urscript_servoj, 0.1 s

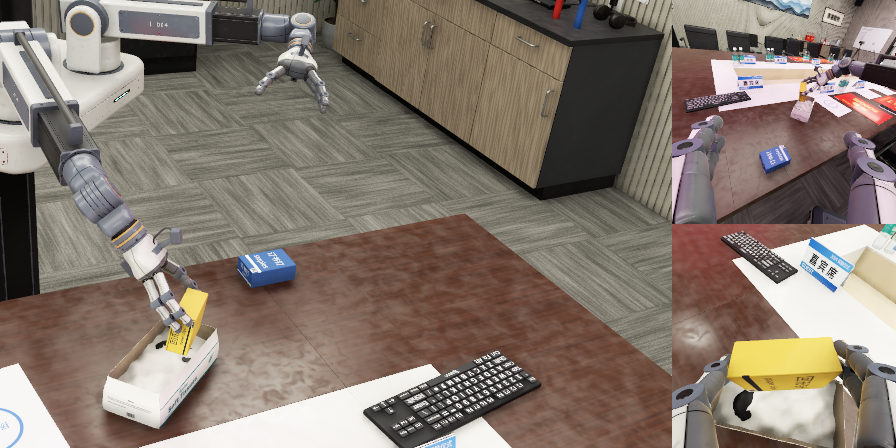R joints 44 83 129 37 -54 18, 615 -548 176, 70 0 -71, 16 -97 16, 103, tips 0 -61 146, 12 60 147, -12 60 147. L joints 11 94 94 70 -89 11, 606 44 364, 21 -92 -34, -96 -26 12, 126, tips 0 75 145, 12 -74 147, -12 -74 147. Torso joints 666. Camera 1098 -1781 1119, -17 86 -49, 96 26 12
servoj([0.7675, 1.4527, 0.129, 0.6510, -0.9461, 0.3227]) # right
rq_move(46) # right
set_thumb([0.000, -0.061, 0.146]) # right
set_index([0.012, 0.060, 0.147]) # right
set_middle([-0.012, 0.060, 0.147]) # right
servoj([0.1932, 1.6338, 0.094, 1.2254, -1.5608, 0.1979]) # left
rq_move(0) # left
set_thumb([0.000, 0.075, 0.145]) # left
set_index([0.012, -0.074, 0.147]) # left
set_middle([-0.012, -0.074, 0.147]) # left
set_torso([0.666])

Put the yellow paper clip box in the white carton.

servoj([0.8338, 1.3965, 0.123, 0.8025, -0.8598, 0.3569]) # right
rq_move(77) # right
set_thumb([0.000, -0.041, 0.148]) # right
set_index([0.012, 0.043, 0.148]) # right
set_middle([-0.012, 0.042, 0.148]) # right
